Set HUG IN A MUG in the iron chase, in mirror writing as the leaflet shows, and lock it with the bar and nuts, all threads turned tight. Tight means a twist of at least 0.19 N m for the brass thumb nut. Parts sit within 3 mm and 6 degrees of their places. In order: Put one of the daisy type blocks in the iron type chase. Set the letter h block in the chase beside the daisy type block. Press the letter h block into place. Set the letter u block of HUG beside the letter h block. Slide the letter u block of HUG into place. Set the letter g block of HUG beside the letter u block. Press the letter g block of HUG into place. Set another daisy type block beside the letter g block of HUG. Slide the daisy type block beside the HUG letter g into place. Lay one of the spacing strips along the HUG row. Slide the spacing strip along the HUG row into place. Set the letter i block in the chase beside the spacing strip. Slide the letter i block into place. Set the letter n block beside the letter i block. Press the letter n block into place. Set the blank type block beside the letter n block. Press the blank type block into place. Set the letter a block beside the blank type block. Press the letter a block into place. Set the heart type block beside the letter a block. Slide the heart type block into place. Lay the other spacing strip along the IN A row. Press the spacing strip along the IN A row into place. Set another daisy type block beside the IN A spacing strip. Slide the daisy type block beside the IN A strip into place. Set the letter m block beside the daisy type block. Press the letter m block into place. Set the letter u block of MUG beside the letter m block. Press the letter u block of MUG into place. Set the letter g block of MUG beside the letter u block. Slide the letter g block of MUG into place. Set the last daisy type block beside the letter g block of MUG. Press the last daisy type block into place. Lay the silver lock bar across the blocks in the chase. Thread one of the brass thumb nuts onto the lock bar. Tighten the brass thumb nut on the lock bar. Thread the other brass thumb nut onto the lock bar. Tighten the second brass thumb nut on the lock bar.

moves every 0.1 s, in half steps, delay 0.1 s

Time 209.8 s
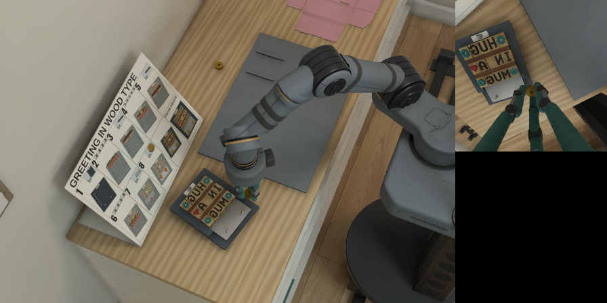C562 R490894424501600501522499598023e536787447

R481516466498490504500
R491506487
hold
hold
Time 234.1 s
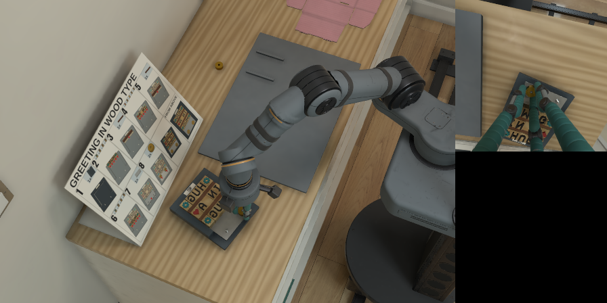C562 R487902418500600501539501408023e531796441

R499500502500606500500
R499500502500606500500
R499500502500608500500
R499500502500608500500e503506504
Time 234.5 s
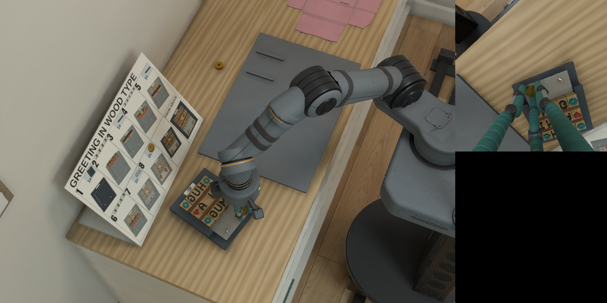C562 R487902418500600500459500409023e531797441

R499498502500608500500
R499498502500600500500
R499498502500562500500
hold
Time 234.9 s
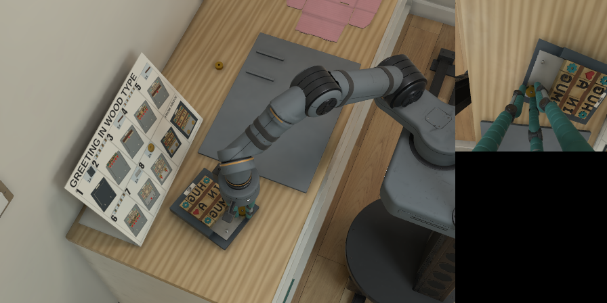C562 R487902418500600500406500466023e531798442

R501498503502502501500
hold
hold
R499498502500518500490
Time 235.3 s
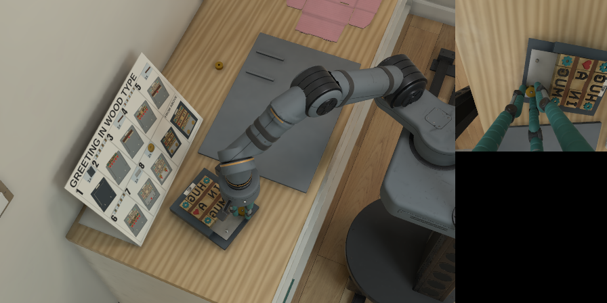C562 R487902418500600500403500475023e531798441

R500498500500536500500
R500498500500542500500
R502498501500542500500
R502498501500542500500e502504501
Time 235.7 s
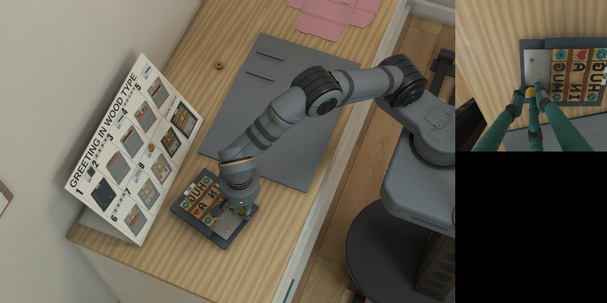C562 R487902418500600500400500497023e531798442

R502498501500544500500
R502498501500544500500
R502498501500542500500
R502498501500542500500
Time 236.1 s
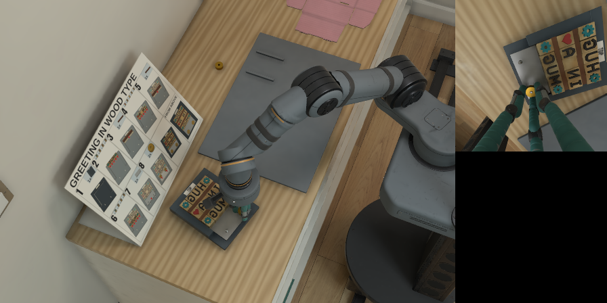C562 R487902418500600500405500530023e532798442

R502498501500544500500
R502498501500544500500
R502498501501544498500e503510504
R502498501501542498500
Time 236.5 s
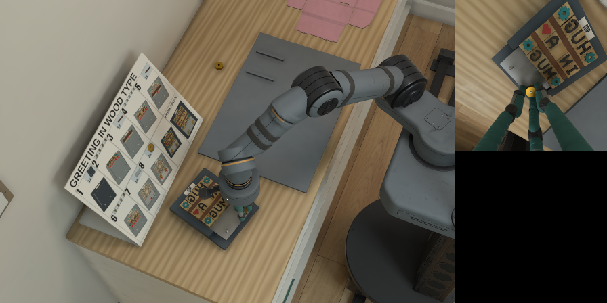C562 R487902418500600500420500560023e532799442

R502498501500542500500
R502498501500544500500
R502498501500542500500
R502498501500526500500
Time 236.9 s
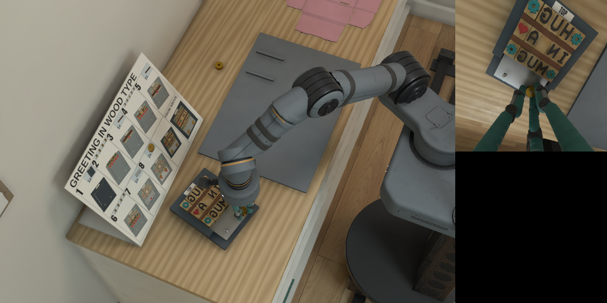C562 R487902418500600500443500582023e532800442

hold
hold
R502498501500458500510
R500498500500416500507
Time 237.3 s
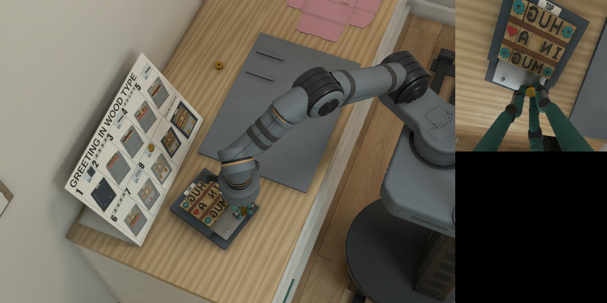C562 R487902418500600500453500588023e532800442

R502498496500400500500
R500500496500398500500
R500500500500398500500
R499500502500400500500
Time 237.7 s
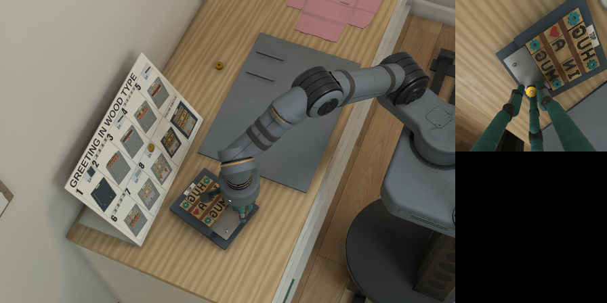C562 R487902418500600500407500537030e532799442

R500500500500400500500
R501500498499400502500
R500500500500400500500
R499500502500410500483
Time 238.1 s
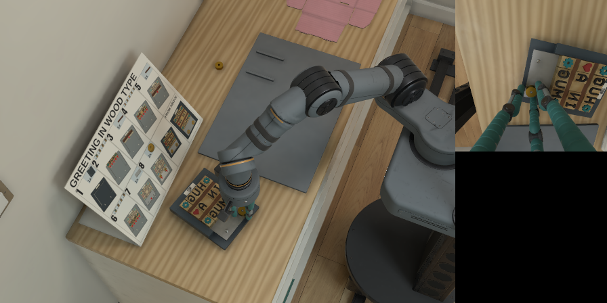C562 R487902418500600500407500462030e531797441

R498500499500462500500
R500500500500518500500e504510504
R500500500500542500500
R498500499500546500500
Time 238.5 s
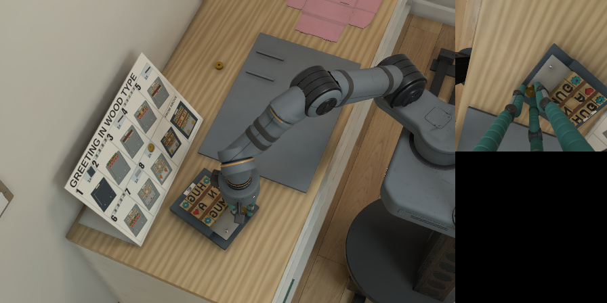C562 R487902418500600501423500436024e531798441

R498500499500548500500
R498500499499548502500
R498500499499548502500
R500500500500500500500
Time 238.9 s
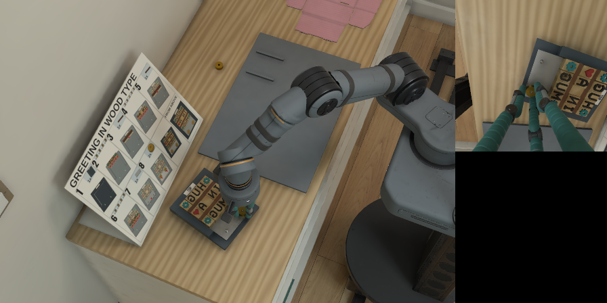C562 R487902418500600500406500465023e532798442

hold
hold
hold
hold
R500500500500500500500
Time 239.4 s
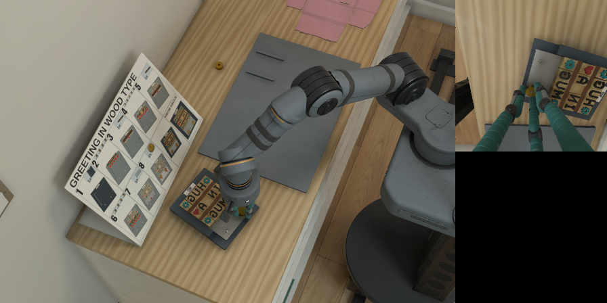C562 R487902418500600500406500466023e531798442

R500498500500510500500
R500498500500520500500
R500498500500518500500
hold
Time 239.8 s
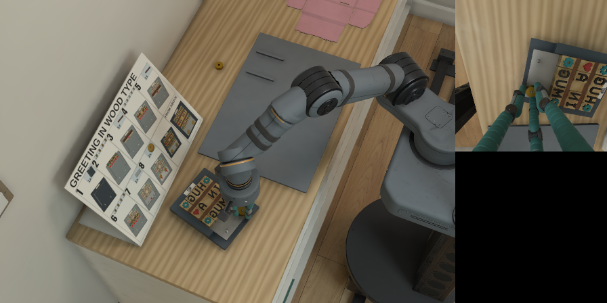C562 R487902418500600500404500473023e532798442

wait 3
R502496501
R501496503
hold
hold
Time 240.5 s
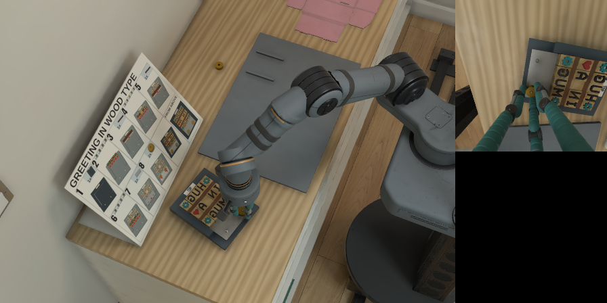C562 R487902418500600500403500475023e532798442

R502496501500524500500
R502496501500548500500
R502496501500558500500
R502496501500560500500
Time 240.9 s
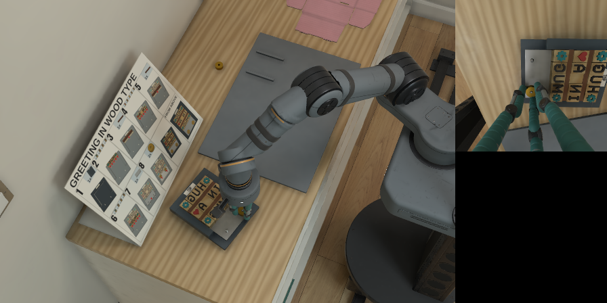C562 R487902418500600500400500495023e532798442

R502496501500560500500
R503496499500556500500
R503496499500536500500
R501496498500516500500
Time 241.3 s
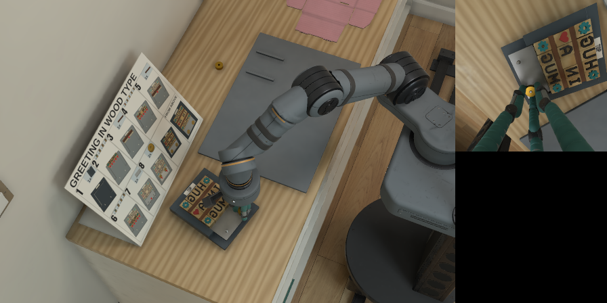C562 R487902418499600501406499533023e532798442

hold
hold
R501496498500502500511
hold
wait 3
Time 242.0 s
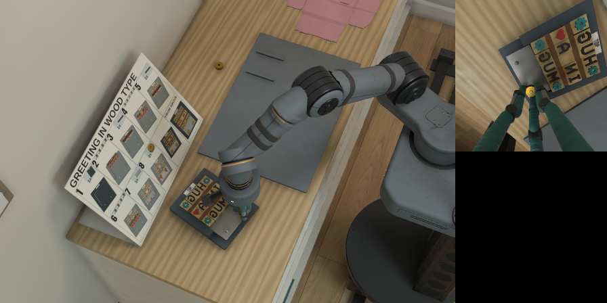C562 R487902418500600501407499536022e532799442

hold
hold
R502500501
hold
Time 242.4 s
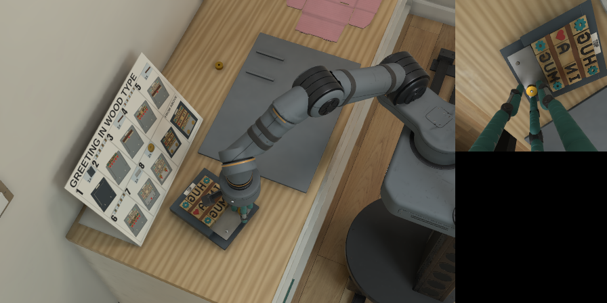C562 R487901418499600501407499537034e532798442

hold
hold
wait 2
R500498500
R500490500
